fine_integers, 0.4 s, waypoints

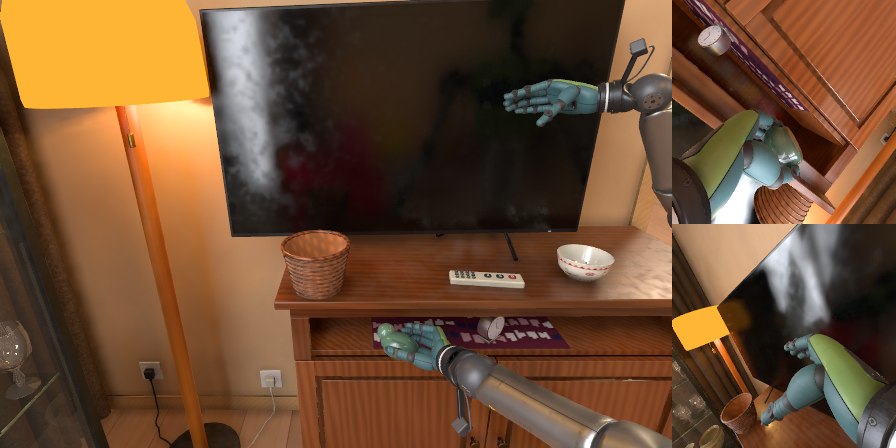R 489 -28 1207, 42 82 -40, 90 -29 33, 96, tips 15 -12 123, 21 106 124, 4 106 125, -13 107 122, -28 104 102. L 499 308 732, 90 43 -11, -36 86 37, 57, tips 16 -18 124, 21 -91 127, 4 -89 126, -12 -87 122, -27 -85 110. Camera -28 788 1303, 79 -50 -37, -54 -84 -3
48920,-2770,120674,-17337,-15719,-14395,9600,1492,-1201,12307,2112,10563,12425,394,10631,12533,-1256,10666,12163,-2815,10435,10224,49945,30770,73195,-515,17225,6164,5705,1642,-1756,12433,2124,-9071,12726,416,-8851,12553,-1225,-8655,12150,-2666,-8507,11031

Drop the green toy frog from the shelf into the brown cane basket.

48922,-2782,120672,-17350,-15716,-14398,9600,1492,-1200,12307,2112,10562,12425,393,10631,12533,-1256,10666,12164,-2815,10434,10224,52120,34128,84195,-1151,17998,5286,4201,1622,-5249,11334,2007,-7782,12779,480,-6818,12215,-1229,-8636,12150,-2747,-8834,10909
